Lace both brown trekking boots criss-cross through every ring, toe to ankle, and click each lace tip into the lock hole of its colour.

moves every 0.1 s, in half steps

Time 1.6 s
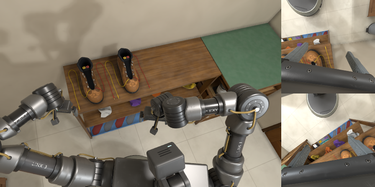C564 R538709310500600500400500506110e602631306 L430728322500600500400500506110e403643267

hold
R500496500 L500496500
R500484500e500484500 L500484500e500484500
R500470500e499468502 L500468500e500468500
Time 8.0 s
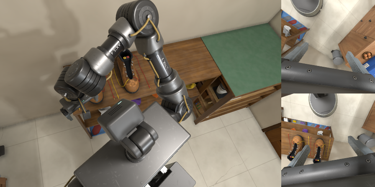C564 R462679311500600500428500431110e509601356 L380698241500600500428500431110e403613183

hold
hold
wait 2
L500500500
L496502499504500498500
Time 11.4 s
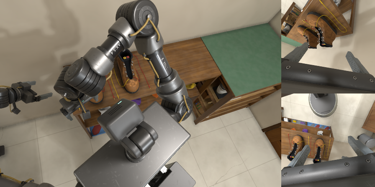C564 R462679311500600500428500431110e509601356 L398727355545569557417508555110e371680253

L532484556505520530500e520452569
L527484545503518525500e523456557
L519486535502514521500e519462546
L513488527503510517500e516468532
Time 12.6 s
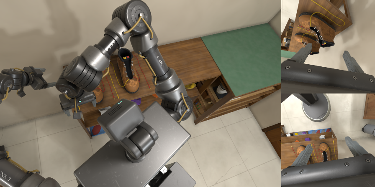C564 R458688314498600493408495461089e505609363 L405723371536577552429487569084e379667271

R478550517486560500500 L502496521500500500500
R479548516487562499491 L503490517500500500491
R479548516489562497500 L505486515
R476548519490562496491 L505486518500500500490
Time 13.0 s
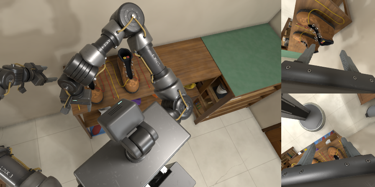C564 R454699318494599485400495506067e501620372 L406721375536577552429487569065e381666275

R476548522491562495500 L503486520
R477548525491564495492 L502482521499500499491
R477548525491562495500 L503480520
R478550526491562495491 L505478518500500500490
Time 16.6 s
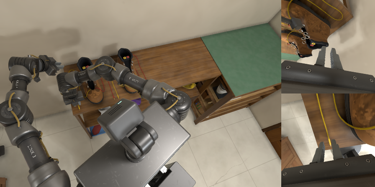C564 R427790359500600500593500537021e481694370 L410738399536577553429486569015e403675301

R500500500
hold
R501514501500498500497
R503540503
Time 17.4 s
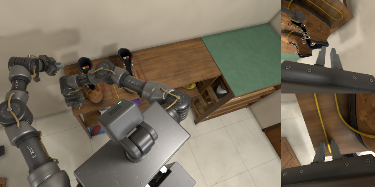C564 R428799359500600500592500538018e481700367 L410738398536577553429486569015e403675301

R500504500
L500500500
R500500500500500500482
hold
hold
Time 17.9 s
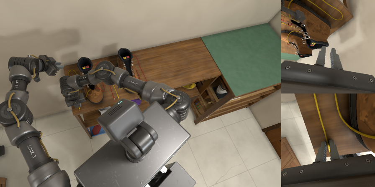C564 R428799359500600500592500538005e481700367 L410738398536577553429486569015e403675301

hold
hold
hold
R501478499
R503456500500502500500e500464520
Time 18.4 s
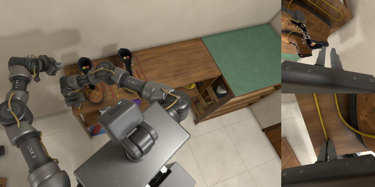C564 R428799359500600500592500538004e481699368 L410738398536577553429486569015e403675301

R511440503500514500500
R524438504500528500500
R528436505500536500500
R530438509499538499500e525460540
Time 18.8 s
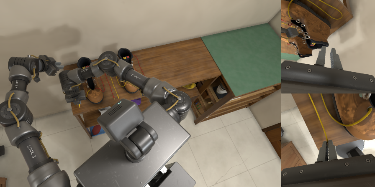C564 R432785360499600501598501522004e485691376 L410738398536577553429486569015e403675301

R533454512499538499500e523462536
R537470516500538497500e526468533
R540480516501538499500e528474532
R539482517500538500500e532478533
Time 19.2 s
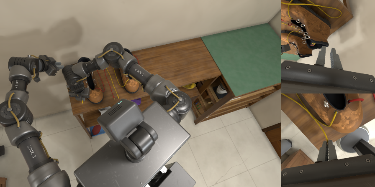C564 R439777363500600501600500494004e491684384 L410738398536577553429486569015e403675301

R539482517500538500500e528478529
R539482517499538499500e529478528
R539482517499540499500e532480528
R539482517500540500500 L501502499
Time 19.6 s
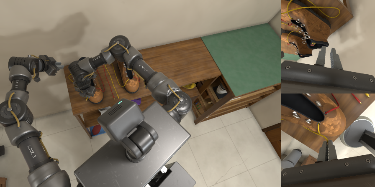C564 R448773367500600500594500466004e497679390 L410738398536577553429486569015e403675301

R539484520503538503500e535482527 L508506497503504500500
R539490523504536504500e536480526 L520512494504506498500
R540492525504536504500e539484526 L524514492507508498500
R539492523503538506500 L524514492507508498500
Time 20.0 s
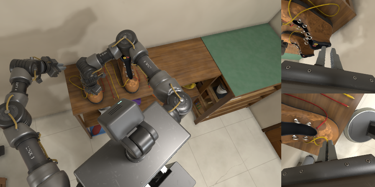C564 R456771372498600503581504441004e505676396 L413740398538575554432484571015e401677298

R540494525503538506500 L521514492506508497500
R540494525504536504500 L522512494506510497500
R540492525504538504500 L524514492506510500500
R536492526506536506500e532484516 L525514491507508498500
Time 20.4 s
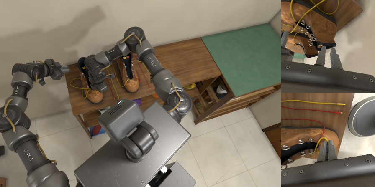C564 R465769377495600507561509421004e515676401 L418743396543572554436482575015e398681296

R528490529507532504500e521470509 L532520489508512497500e488514489
R522488532507530504500e517474508 L542526485511516497500e487526485
R516488535507528504500 L545528485511516497500
R515490534509526503500 L545530485513516495500
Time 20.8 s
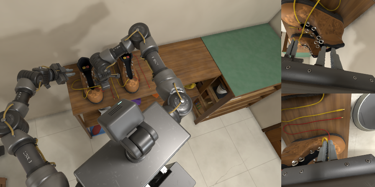C564 R470767384494599513541515410004e519671403 L426748393550567555443477579015e396686293

R506498528509518503500 L548528485513518495500
R499510518509506503500 L546528483513518495500
R496514516509500503500 L545528485511518497500
R492516514507498504500 L546528483511516497500
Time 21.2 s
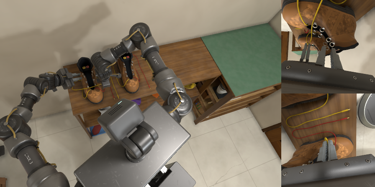C564 R470768388494598519534520408004e520672403 L435753391558562554452472583015e396693291

R490524510504498507500 L548526485513516495500
R490532504503494508500 L546528483513516495500
R493534502502492510500 L545528485511518497500
R490532502500494511500e521534507 L542530485511516497500
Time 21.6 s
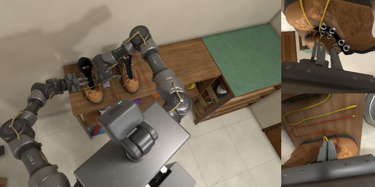C564 R468774390487597522536525410004e521677404 L446760387567555551463465586015e397700290

R487524507499496510500e523528508 L530532492507510498500
R483512515497496509500 L517532500
R482504519497496509500 L510534504
R483504517496498507500 L509534503
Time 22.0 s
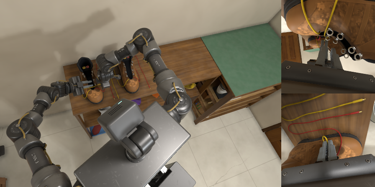C564 R465778393480596520537526411004e525682405 L451767386569552549467462587015e401705291

R489504509497498506500 L504520501
hold
R500498500
hold
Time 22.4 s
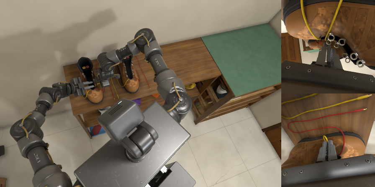C564 R463778394478596519537526411004e527682406 L451770386569552549467462587015e402707292

hold
L500500500
hold
R500500500 L500502500
hold
L500500500
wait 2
R499500499
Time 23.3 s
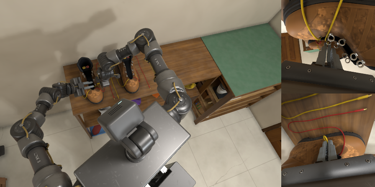C564 R463778394478596519537526411004e527682406 L451770386569553549467462587015e402707292

R494500497500502500500
R491500497
R490500496 L500500500
R489498495 L502508504
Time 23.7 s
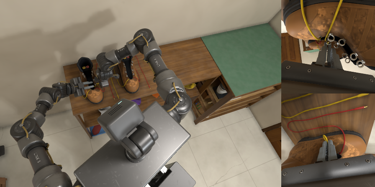C564 R462778394478596519536526410004e525683405 L451770387569553549467462587015e403707292

R487498493 L504514507
R487498493 L504516507
R487498493 L500512506
R487498493 L502510504
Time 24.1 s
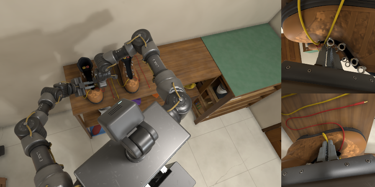C564 R460778393478596519536526410004e523683404 L452773388569553549467462587015e405708294

R487498493 L502510504
L504510504
L506510506
L506506506
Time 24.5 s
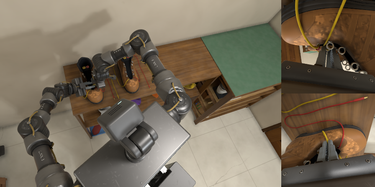C564 R457778391478596519536526410004e521683404 L452775389569552549467462587015e408709295

L504504504
hold
hold
L501500501500500500485
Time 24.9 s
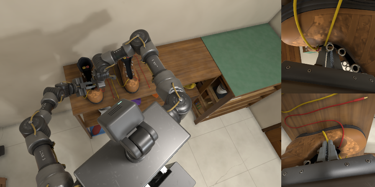C564 R457778391478596519536526410004e521683404 L453775389569553549467462587015e409710296

hold
hold
hold
R499500499
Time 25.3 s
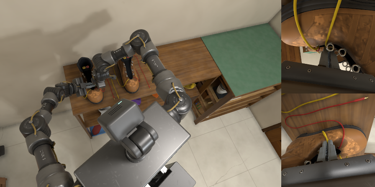C564 R458778392478596519536526410004e521683404 L453776389569553549467463587005e409710296

hold
R499500499499500499510
R500500497500500500509
hold
hold
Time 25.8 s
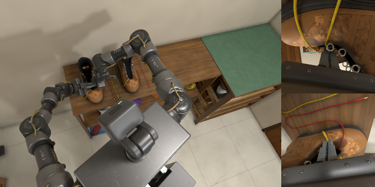C564 R458778392478596520535527410006e521683403 L453776389569553549467463587005e409709296

hold
R500500500
L499500499
L496500496499494507500
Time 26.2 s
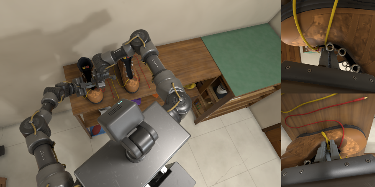C564 R457778392478596519536526410013e521683404 L453775390569553549467462587005e409710296

L493498496493490516500
R503500500 L488494492491488521500
R506500503 L487492490492490523500
R509498503 L483490489495492517500
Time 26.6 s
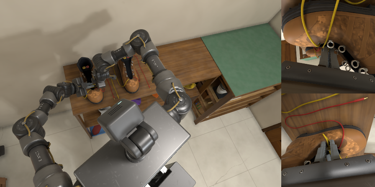C564 R458778392478596519536526410013e521683404 L451775388557564551465462586005e404705294

R507498501 L481490488495496511500
R504498501 L477490486496496507500
R504496501 L477488486
R504486498 L486488489499500501500
